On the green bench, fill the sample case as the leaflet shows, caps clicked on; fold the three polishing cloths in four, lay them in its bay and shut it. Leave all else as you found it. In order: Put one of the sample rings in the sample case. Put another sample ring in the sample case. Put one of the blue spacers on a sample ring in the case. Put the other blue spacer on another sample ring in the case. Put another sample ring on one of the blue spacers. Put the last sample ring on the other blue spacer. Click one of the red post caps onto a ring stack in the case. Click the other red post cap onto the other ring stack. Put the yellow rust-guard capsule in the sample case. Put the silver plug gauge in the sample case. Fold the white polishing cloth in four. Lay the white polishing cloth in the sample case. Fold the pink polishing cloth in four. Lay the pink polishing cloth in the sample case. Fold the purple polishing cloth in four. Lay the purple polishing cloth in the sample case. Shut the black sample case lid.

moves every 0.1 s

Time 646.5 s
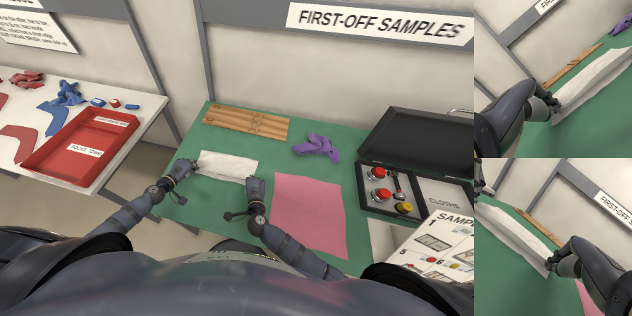C557 R509662328500582557500443582000t516545625i525547625m506550627r490543556l478542551e572624229 L447662345526582551462557427000t516455624i524451625m507452624r490457556l478458551e388608239 E506557

hold
hold
hold
R501499500
hold
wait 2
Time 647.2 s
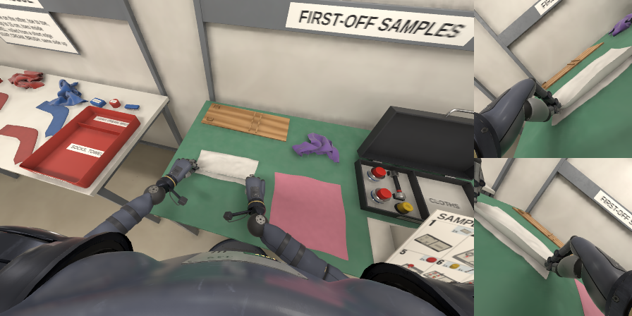C557 R509661328500582557500443582000t516545625i525547625m506550627r490543556l478542551e572624229 L447661345526582551462557427000t516455624i524451625m507452624r490457556l478458551e388608239 E506557

R500501497501500500500 L500501498501500499500
R499503494502500500500 L499502495502500499500
R498503493502500500500 L499503493502500499500
R498503493502500500500 L498503494502500499500
R498504493502500500500 L498504494502500499500
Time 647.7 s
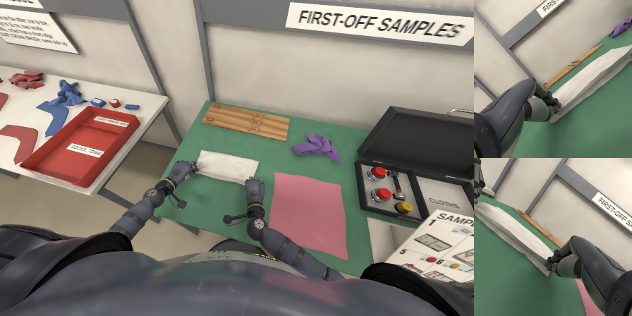C557 R508662325500580560500440580000t516545625i525547625m506550627r490543556l478542551e572624228 L446662343528580553463560429000t516455624i524451625m507452624r490457556l478458551e397613231 E506557

R498504494502500500500 L498504495502500499500e525511484
L499503496
R500500499
hold
hold
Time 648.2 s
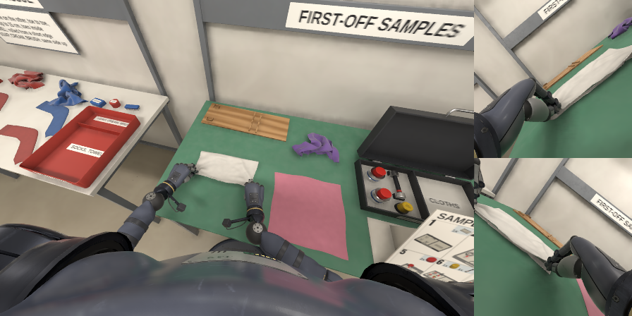C557 R508663324500579561500439579000t516545625i525547625m506550627r490543556l478542551e572624227 L446664342528579554464561430000t516455624i524451625m507452624r490457556l478458551e404616227 E506557

hold
hold
R501499500t502525488i496490495m499487491r500500501 L500499500t502479489i496513494m498508495r499500501
Rt500507496i499501499m500500496r500498503l501499503 L500498501t500496496i499499499m500497498r500502503l501502503
R500498501t499488500i499517501m501518501r500499505l501498507 Lt499515501i500483501m501484501r500502505l501502506
Rt500482500i499521501m501520499r500498505l500498505 L500498501t500521502i499479501m501479502r500502508l501502507
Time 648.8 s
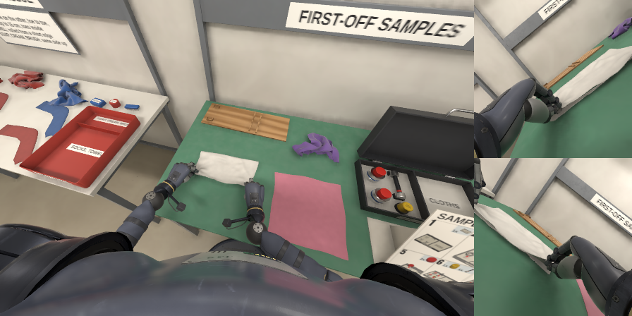C557 R508663324500579561500439579000t517546623i525552625m506553625r490542559l479541554e572624227 L446663342528579554464561430000t516453621i525448625m506449623r490459559l479460554e403616227 E506557

R500498501t499479501m501519500r500499504 Lt499527503m501476503l500501505
Rt499483500i499511500r500500502l500500502 L500498500i499490500m500487501r500500504l500501503
R500498500t499491500m500503500r500500502 Lt500507500m500496500r500500502
R500498500r500500502 L500499500t500504500
R501499501m500499500r500500502l500500501 Lr500500501
